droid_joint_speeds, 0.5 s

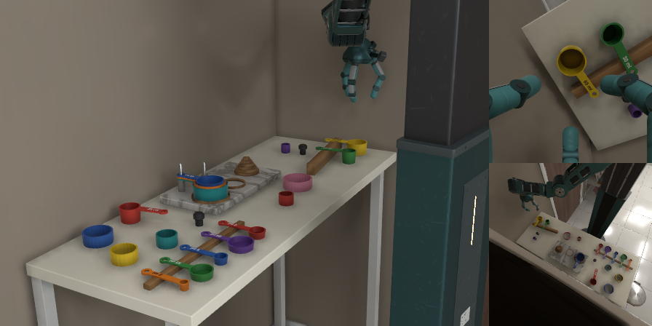R joints 52 47 52 -40 -95 -99, 356 -473 180, 0 0 -100, 75 66 0, 68, tips 0 -42 153, 37 21 153, -36 21 153. Torso joints 775. Base. Camera -588 1151 590, 62 -72 -31, -77 -64 -3

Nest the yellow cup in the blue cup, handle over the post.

[0.00, 0.00, 0.00, 0.00, 0.00, 0.00, 0.54, 0.000, 0.000, 0.000, 0.000, 0.000, 0.000, 0.000, 0.000, 0.000, -0.080, 0.000, 0.000, 0.000]
